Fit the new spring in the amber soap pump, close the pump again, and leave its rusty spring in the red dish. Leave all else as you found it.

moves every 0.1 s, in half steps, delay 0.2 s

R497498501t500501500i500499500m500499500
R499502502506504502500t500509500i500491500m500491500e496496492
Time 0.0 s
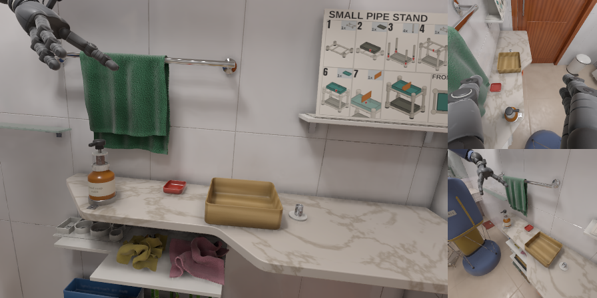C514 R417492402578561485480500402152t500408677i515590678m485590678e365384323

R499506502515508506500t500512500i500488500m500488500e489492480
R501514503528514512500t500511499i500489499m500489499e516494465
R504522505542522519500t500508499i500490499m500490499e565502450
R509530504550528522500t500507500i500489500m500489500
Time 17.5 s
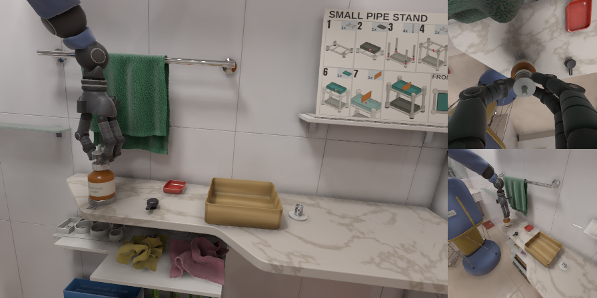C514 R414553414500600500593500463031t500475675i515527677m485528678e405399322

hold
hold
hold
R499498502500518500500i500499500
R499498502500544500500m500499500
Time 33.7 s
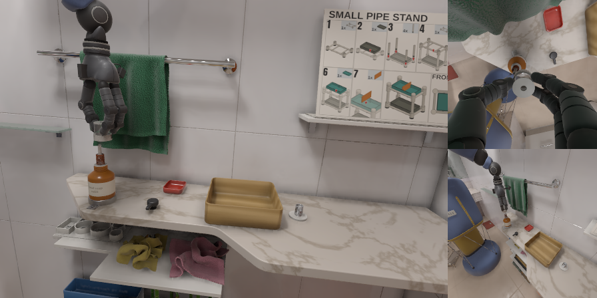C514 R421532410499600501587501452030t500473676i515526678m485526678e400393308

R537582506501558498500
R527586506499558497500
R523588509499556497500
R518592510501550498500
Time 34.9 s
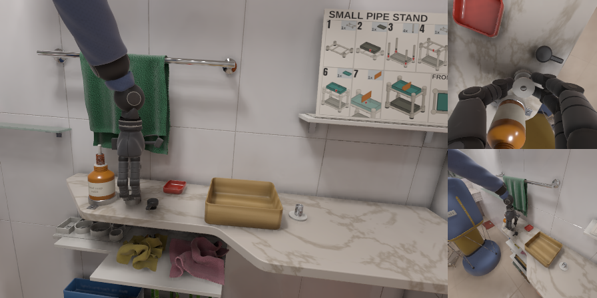C514 R438578412500600500520500402030t500473676i515526678m485526678e432423323

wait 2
Rt500508498i500493498m500493498
Rt500503499i500498499m500497499
Rt500499500i500501500m500501500
R497500501t500498500i500502500m500502500
Rt500497500i500503500m500503500
Rt500496500i500504500m500504500
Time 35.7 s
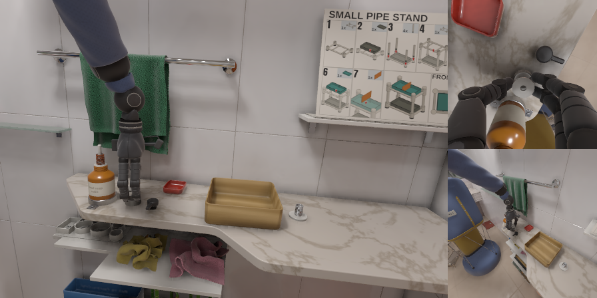C514 R438579413500600500520500402034t500471676i515527678m485527678e433423324

Rm500504500
Ri500503500
R499494502t500498500
R499476502i500502500m500501500
R497458501
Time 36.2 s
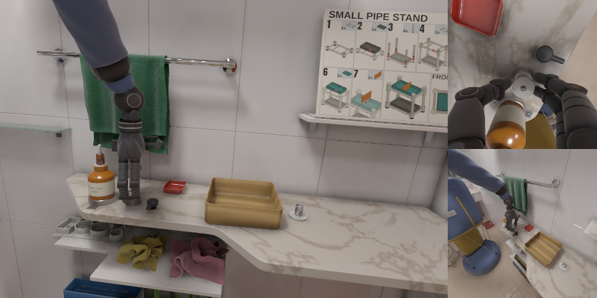C514 R438579412500600500520500402041t500468676i515530678m485531678e433423324

R497446498501506498500
R496442495501514498500
R495438487506532499500e491474453
R491436482509552497500
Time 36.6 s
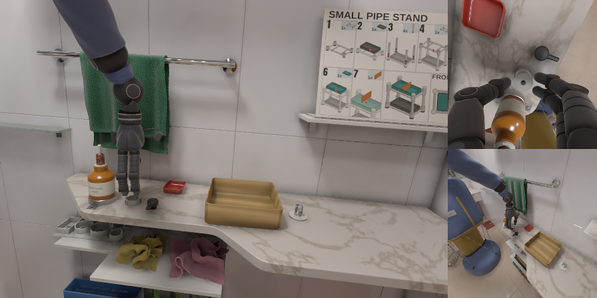C514 R438572412500600501519501402044t500466676i515532678m485532678e430419320

R486438481515566496500
R487444484517572497500
R486448485517576500500e507494432
R483452486518578502500e504494437
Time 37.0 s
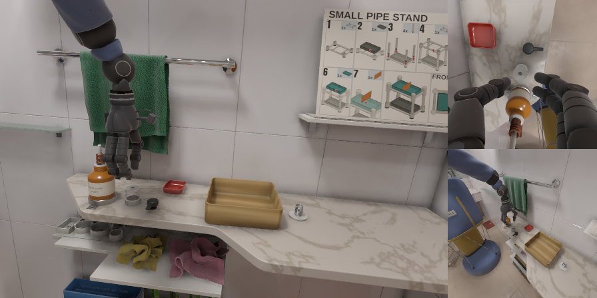C514 R436558409504600507484508402044t500466676i515532678m485532678e429414307

R476454489521578505500e505496440
R475454490523578506500e506498441
R473458489523578509500e506500446
R470460491525576510500e502502451
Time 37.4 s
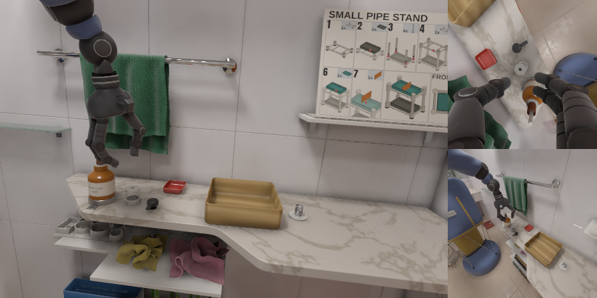C514 R433548406510598517433520428044t500466676i515532678m485532678e430412293

R465462495525576512500e500502457
R460466499527574514500e499500466
R452474506529572515500e499500480
R448484513529570518500e499500497
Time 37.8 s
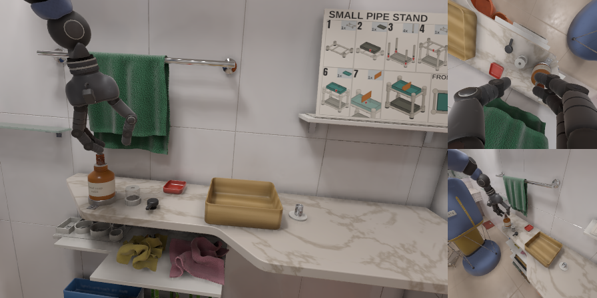C514 R427539404517595527405522480044t500466676i515532678m485532678e430411282

R453504526526564518500e506506523
R461520536525556517500e513512545
R475532536518540512500e519518547
R489538527510522507500e522522539
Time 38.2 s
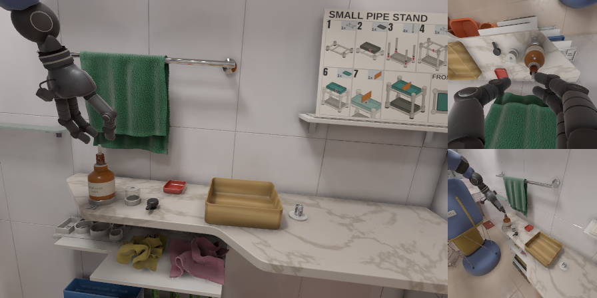C514 R418536407522590537406510533044t500466676i515532678m485532678e429411283

R497550512505508503500e525528531
R498556503
R497546501
R499532502
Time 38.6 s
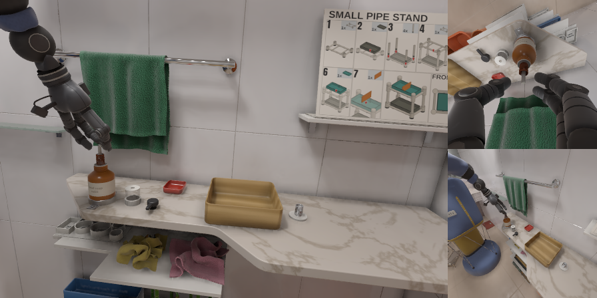C514 R415545413525588540415500552044t500466676i515533678m485532678e433415293

R499514502
R497504501
hold
hold
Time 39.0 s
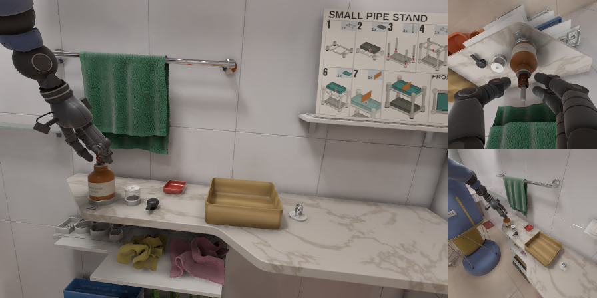C514 R415553413524588540415500552044t500466676i515533678m485532678e436419296

hold
hold
R499498502
R501498503
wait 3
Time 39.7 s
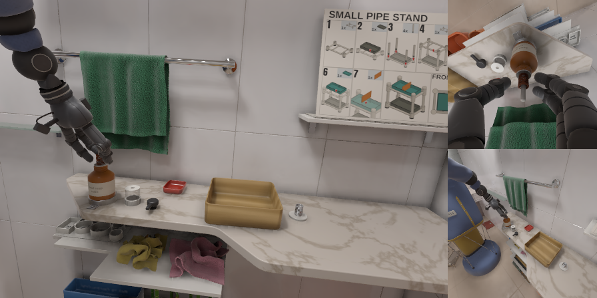C514 R415553413524588540415500552044t500466676i515533678m485532678e436419296

Rt500508500i500492500m500492500
Rt500512500i500489500m500488500
Rt500512500i500489500m500488500
Rt500512500i500489500m500488500
Rt500501500i500499500m500499500
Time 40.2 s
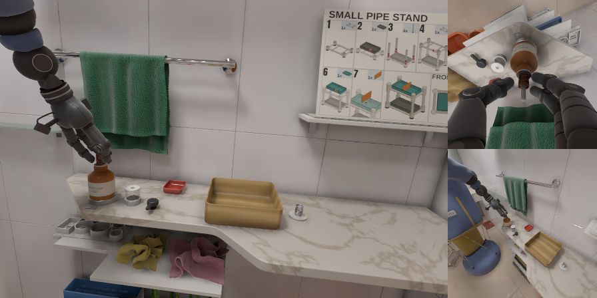C514 R415553413524588540415500552028t500474677i515525678m485524678e436419296

Rt500504499i500497499m500497499
Rt500501500i500499500m500499500
Rt500505499i500497499m500496499
Rt500505498i500496499m500496499
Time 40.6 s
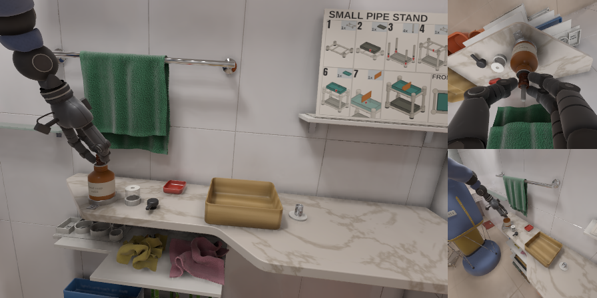C514 R415553413524588540415500552016t500481676i515520677m485518678e436419296

Rt500505498
hold
Rt500503499
R496488502
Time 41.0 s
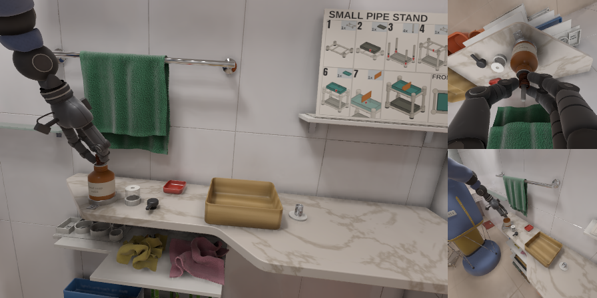C514 R415553413524588540415500552013t500483676i515519677m485517678e436419296

R496470502
R499448502e480476472
R499432502e473468462
R499434497e478474458
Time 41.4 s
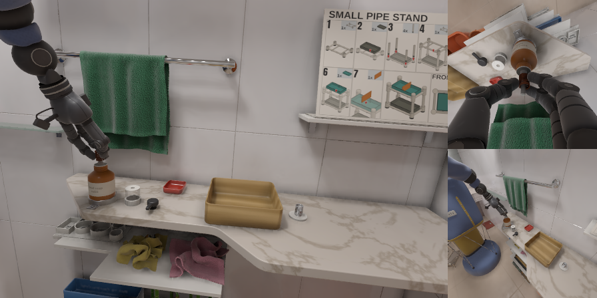C514 R415549413524588540415500552013t500483676i515519677m485517678e435418295

R506446492497496501500e487486455
R525464485497490501500e503502449
R548482482494484501500e522520440
R568500489493474500500e536536447
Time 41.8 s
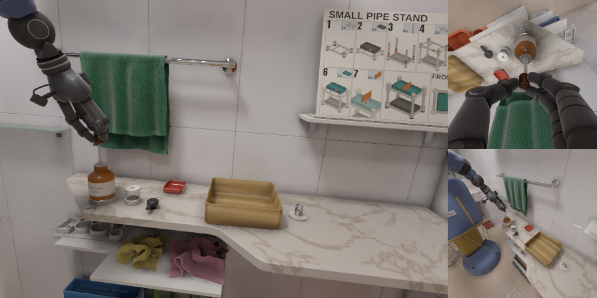C514 R416536411523589540413500550013t500483676i515519677m485517678e430412287

R575518500490466500500e544546464
R576528513490462500500e546550483
R570532521492458502500e544550496
R564534524493456500500e540546505
